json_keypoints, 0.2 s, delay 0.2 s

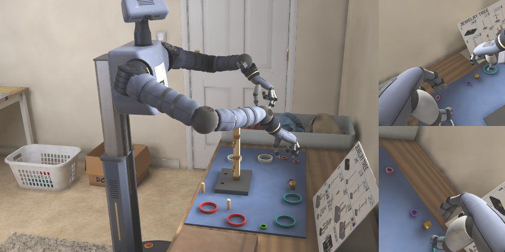R 636 -12 162, -1 1 -100, 92 39 -1, 44, tips 15 17 124, 24 77 125, 7 76 125, -10 40 66, -21 39 60. L 530 186 311, -3 -29 -96, -100 9 0, 38, tips 15 -21 125, 24 -73 126, 6 -73 125, -10 -40 66, -22 -39 60. Base. Camera 655 -1616 892, -24 91 -35, 97 24 -4
{"right": {"points": [637.0, -13.7, 282.2, 606.0, -24.6, 162.4, 665.2, 0.1, 162.0], "thumb": [14.8, 17.4, 124.4], "index": [23.6, 76.5, 125.2], "middle": [6.6, 76.4, 125.2], "ring": [-10.1, 40.2, 66.1], "little": [-21.4, 39.0, 59.5]}, "left": {"points": [533.0, 221.2, 425.6, 501.2, 188.6, 310.9, 558.5, 183.2, 311.0], "thumb": [15.3, -20.6, 124.6], "index": [24.2, -73.3, 125.9], "middle": [6.3, -72.9, 125.2], "ring": [-10.0, -40.4, 66.0], "little": [-21.6, -39.1, 59.9]}, "base": [0.0, 0.0, 0.000]}

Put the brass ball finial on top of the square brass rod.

{"right": {"points": [670.6, -12.2, 215.4, 641.8, -27.3, 95.4, 699.4, 1.9, 95.3], "thumb": [14.9, 16.9, 124.4], "ring": [-10.0, 40.4, 65.5], "little": [-21.1, 39.0, 59.5]}, "left": {"points": [533.3, 220.9, 425.3, 501.2, 188.3, 310.7, 558.9, 182.8, 310.7], "thumb": [15.4, -20.1, 124.6], "index": [24.2, -73.9, 125.9], "middle": [6.2, -73.0, 125.2], "ring": [-10.0, -40.4, 65.8], "little": [-21.4, -39.1, 59.9]}}
